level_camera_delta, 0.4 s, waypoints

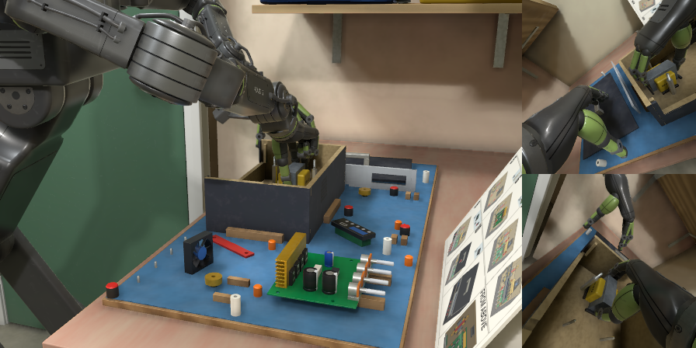R 64 332 1102, 16 97 18, 35 -23 91, 60, tips 16 9 125, 24 84 126, 6 84 125, -10 43 56, -22 41 51. L 50 300 1256, 17 98 -6, -94 18 29, 96, tips 15 12 123, 21 -106 124, 4 -106 125, -13 -107 122, -28 -104 102. Base. Camera 390, 0 29 96, 100 1 0

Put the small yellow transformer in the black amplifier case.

R499500500500500500503t500498500i500502500m500502500r500499500l500500500 L500500500 B500500500
